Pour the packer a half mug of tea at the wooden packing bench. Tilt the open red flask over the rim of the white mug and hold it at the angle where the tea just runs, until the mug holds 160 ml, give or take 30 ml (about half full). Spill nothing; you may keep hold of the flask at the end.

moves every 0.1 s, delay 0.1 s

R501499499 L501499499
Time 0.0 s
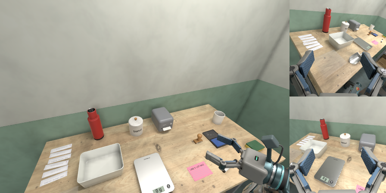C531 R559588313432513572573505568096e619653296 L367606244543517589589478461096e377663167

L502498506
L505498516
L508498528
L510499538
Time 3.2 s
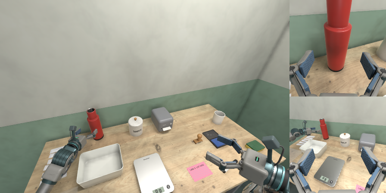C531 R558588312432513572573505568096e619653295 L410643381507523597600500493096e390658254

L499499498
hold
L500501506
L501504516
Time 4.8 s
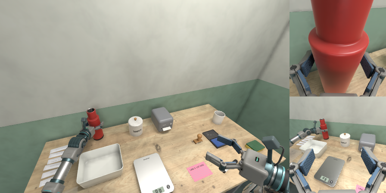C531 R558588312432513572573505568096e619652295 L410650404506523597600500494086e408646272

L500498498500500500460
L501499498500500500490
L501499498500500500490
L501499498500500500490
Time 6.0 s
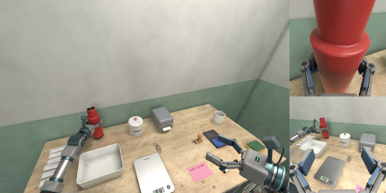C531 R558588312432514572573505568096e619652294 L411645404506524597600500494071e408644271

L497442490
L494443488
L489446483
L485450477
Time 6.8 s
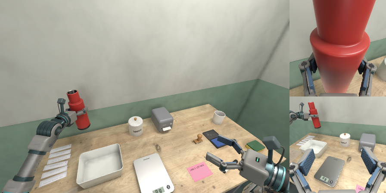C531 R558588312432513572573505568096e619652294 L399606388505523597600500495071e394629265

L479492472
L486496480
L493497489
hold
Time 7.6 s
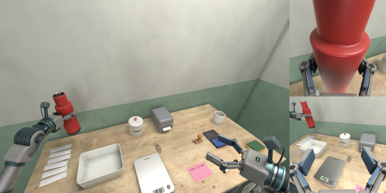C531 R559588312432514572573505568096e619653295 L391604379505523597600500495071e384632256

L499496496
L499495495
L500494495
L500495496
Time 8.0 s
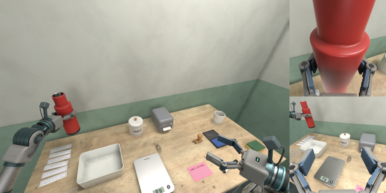C531 R559588312432514572573505568096e619653295 L391604378505523597600500495071e384632256

hold
L500497497
hold
B500498499
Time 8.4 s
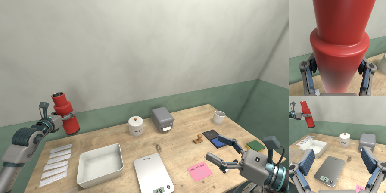C531 R559588312432514572573505568096e619653295 L390604378505523597600500495071e384632256

B499492495
B499483489
B498473484
B498465479
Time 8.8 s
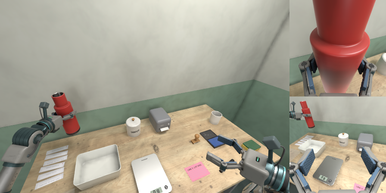C531 R560587313433514573574504568096e621653296 L391604378505522597600499495071e386632256

B497458474
L508495501500499501500 B496452469
B495447466
B495442463
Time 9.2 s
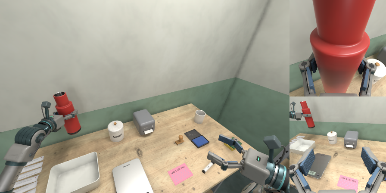C531 R560588313432514572573505568096e621654295 L393604379504523597600500495071e386631257

B494438460
B493435458
B493432457
B494431456
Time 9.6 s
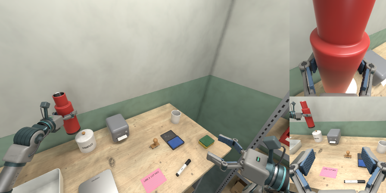C531 R560588312432514572573505568096e620653295 L391604378504522597600500495071e385631256

B494431456
B493432456
B493434458
B494438460
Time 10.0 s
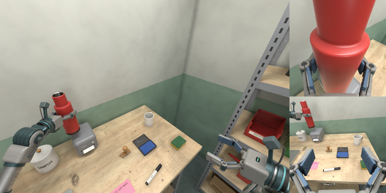C531 R559588312432514572573505568096e615653294 L391604378504523597600500495071e380631252

B495442463
B495447466
B496453470
B497459474
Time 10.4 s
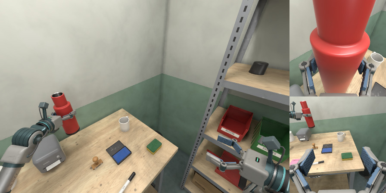C531 R558588311432513572573505568096e618652294 L389604377504523597600501496071e382632254

B497466478
B498475483
B499483489
B500492495
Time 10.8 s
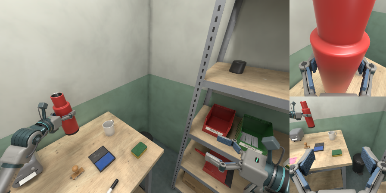C531 R557588311432513572573505568096e615651293 L389604377504523597600501496071e379632253

hold
hold
hold
hold
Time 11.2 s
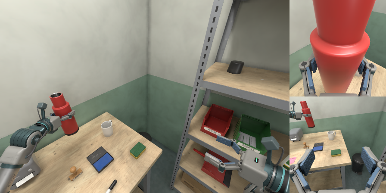C531 R557588311432514572573504568096e619651294 L389604377504522597600500496071e382632254

hold
hold
hold
hold
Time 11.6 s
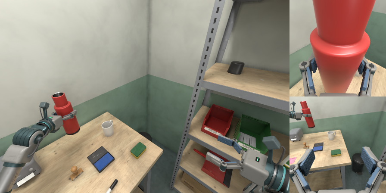C531 R559588312432514572573505568096e619653295 L391604378504523597600500495071e384632256

hold
R499498497 L500497498
L502500503499501503500
L504504510499501507500
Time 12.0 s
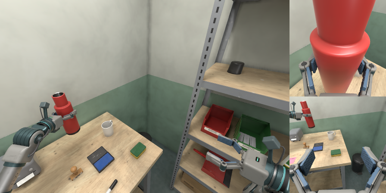C531 R559588312432513572573505568096e619653295 L391604378504523597600501495071e384632256

L506509517498501511500
L509514521497502513500
L510517522497503515500
L510520522497503516500
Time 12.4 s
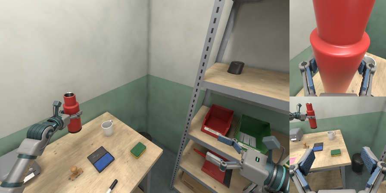C531 R559588312432514572573505568096e619653295 L394612389503527596597521491071e391629263

L509522521497502516500
L508523519497502516500
R500498497 L508525518496503517500
L507526517496503517500
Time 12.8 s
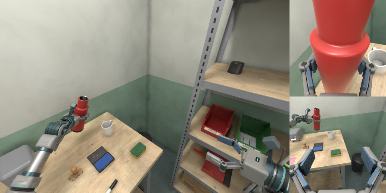C531 R559588312432514572573505568096e619653294 L397622397500532595590541487071e398628268

L506527515497502516500
L505528512497502516500
L503529509496502516500
L500528506496502516500
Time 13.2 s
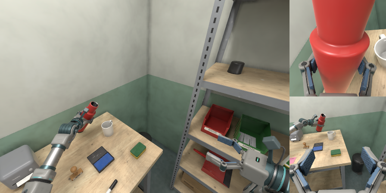C531 R559588312432514572573505568096e619653294 L399635405495536593577560481071e408627274

L498524501497502513500
L498518498498502510500
L498508496499501506500
hold
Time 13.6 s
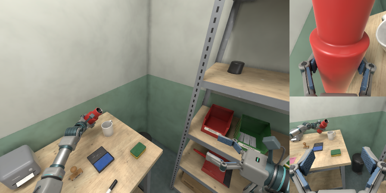C531 R558588312432514572573505568096e619652294 L398646408492538592565572476071e417628278

L501495494
hold
hold
L501496495500500502500
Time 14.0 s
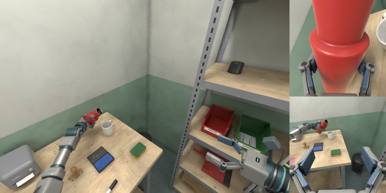C531 R558588312432514572573505568096e619652294 L398646408491538592565572476071e417628278

L501496495
L500497495500500503500
L498499494500500506500
L497501494499500508500
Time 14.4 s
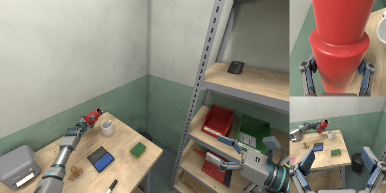C531 R558588312432514572573505568096e619652294 L397646408490538592562575476071e416629278

L496503495499500510500
L496504495499500511500
L496505494498500511500
L496504494498500510500
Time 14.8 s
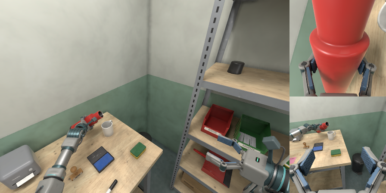C531 R558588312432514572573505568096e619652294 L395649407485538591552582474071e417629278

L497503495499500510500
L498502495499500509500
L498500495499500508500
L498498494499500508500
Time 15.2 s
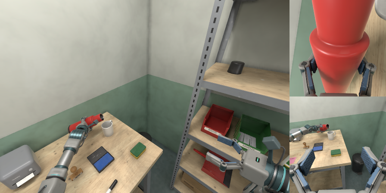C531 R558588312432514572573505568096e619652294 L394652408480538590540587472071e419630279

L499495494500500508500
L500494494500499507500
L500493494499500506500
L500493495499500506500
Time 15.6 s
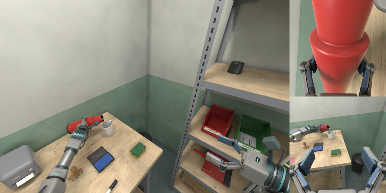C531 R558588312432514572573505568096e619652294 L393652407476536590532591472071e418631278

L500493495500500505500
L501494495500500504500
L500494494500500504500
L501494495500500504500
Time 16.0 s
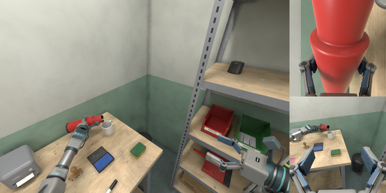C531 R558588312432514572573505568096e619652294 L393651407474536590526592471071e418630278

L501494495500500503500
L502494495500500503500
L501495495500500503500
L501495495
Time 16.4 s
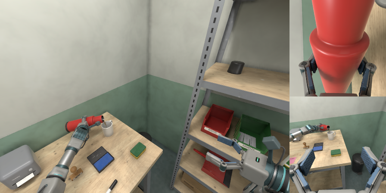C531 R558588312432514572573505568096e619652294 L393650407472535590522593471071e418630278

L501495495500500502500
hold
hold
hold
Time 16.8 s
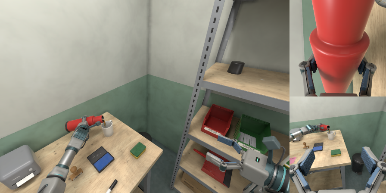C531 R558588312432514572573505568096e619652294 L393650407472534590521593471071e418630278

hold
hold
L501496495500500502500
L501495495
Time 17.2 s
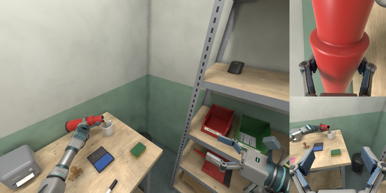C531 R558588312432514572573505568096e619652294 L393650407472534589521593471071e418630278

L501495495500500502500
L501495494499500502500
L500495494499500502500
L500494495500500502500
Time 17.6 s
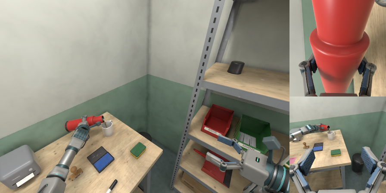C531 R558588312432514572573505568096e619652294 L392650407471535589519593470071e418629278

hold
hold
hold
hold
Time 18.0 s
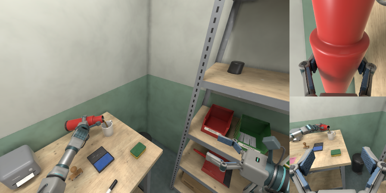C531 R558588312432514572573505568096e619652294 L392649407471534589519594470071e418629278

hold
L501496495500500502500
hold
hold
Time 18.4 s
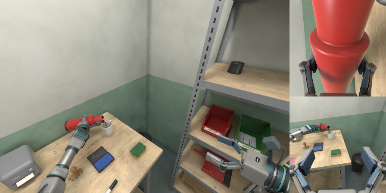C531 R558588312432514572573505568096e619652294 L392649407470534589518594470071e418629278

hold
hold
hold
L501495495500500502500
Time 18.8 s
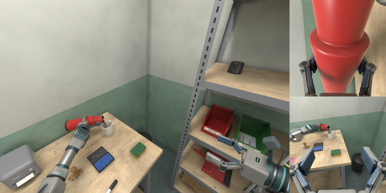C531 R558588312432514572573505568096e619652294 L393649407470534589518594470071e418629278

hold
L501495495500500502500
hold
hold
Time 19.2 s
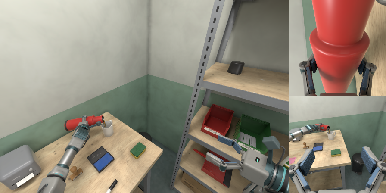C531 R558588312432514572573505568096e619652294 L393649407470534589516594470071e418629278

hold
hold
L502496494
hold
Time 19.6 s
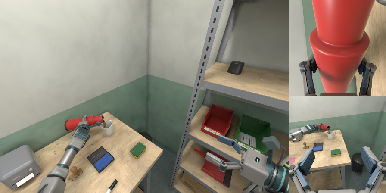C531 R558588312432514572573505568096e619652294 L393649407470534589516594470071e418629278

hold
L501496495
L501496495
hold
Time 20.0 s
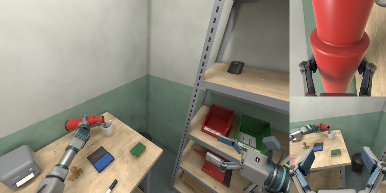C531 R558588312432514572573505568096e619652294 L393649407470534589516594470071e417629278

hold
hold
hold
L501496496500500502500
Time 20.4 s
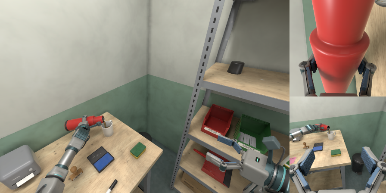C531 R558588312432514572573505568096e619652294 L393649407470534589516594470071e416629278

hold
hold
L501495495
L501495495500500501500
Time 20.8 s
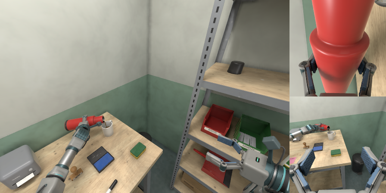C531 R558588312432514572573505568096e619652294 L393649407469534589515594469071e417629278

L500496495500500502500
hold
hold
L501496496500500501500
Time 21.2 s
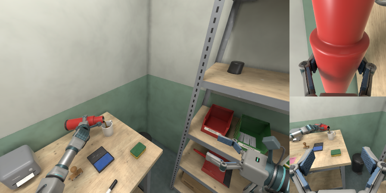C531 R558588312432514572573505568096e619652294 L393649407469533589514594469071e416629278

hold
hold
hold
hold
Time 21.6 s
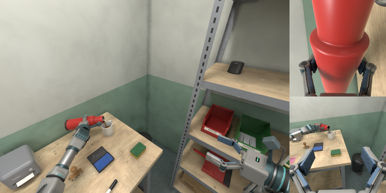C531 R558588312432514572573505568096e619652294 L393648407469533589514594469071e417629278

hold
L500499495501500496500
L500503495502500490500
L501506496502500486500
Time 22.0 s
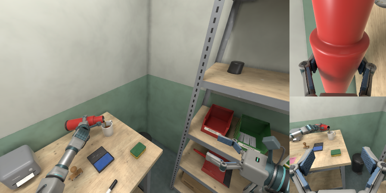C531 R558588312432513572573505568096e619652294 L393649407471534589519594470071e416629278

L502505496502500485500
L504498496502500484500
L504491496502500484500
L507485496503500484500
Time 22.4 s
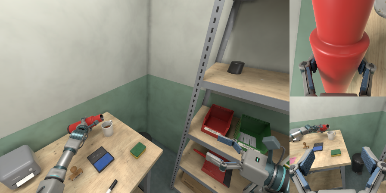C531 R558588312432514572573505568096e619652294 L394652407480538590542587473071e417631278

L508482496503500484500
L508479496502500485500
L508476495502499485500
L507469492503498484500
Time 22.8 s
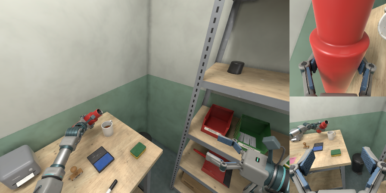C531 R558588312432514572573505568096e619652294 L397644407490538592566572477071e416627278

L504463487504498484500
L501460482504498485500
L498461479504497485500
L495463477505497484500
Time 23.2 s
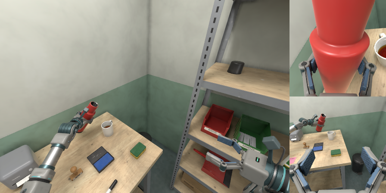C531 R558588312432513572573505568096e619652294 L398631403496536593581556482071e408626274

L494464476505498484500
L493466474504498484500e481505487
L492468473504497484500e482506486
L491470472504497483500e482506484
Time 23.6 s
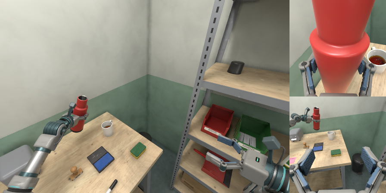C531 R558588312432513572573505568096e619652295 L396617394500531595593534489071e396627267

L491471471504497484500e482504484
L491475471504497485500e482503483
L492479473504498487500e485506484
L494484478503499490500e490506489
